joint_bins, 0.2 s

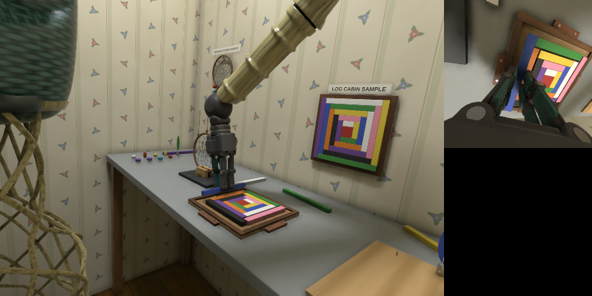R joints 102 40 34 123 -107 -59 -77, 510 -261 53, -8 -24 -97, -30 -92 25, 15. Torso joints 777. Camera -91 -620 289, 83 52 -18, 54 -84 8

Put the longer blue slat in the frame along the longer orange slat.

126 127 128 126 129 129 126 0 128
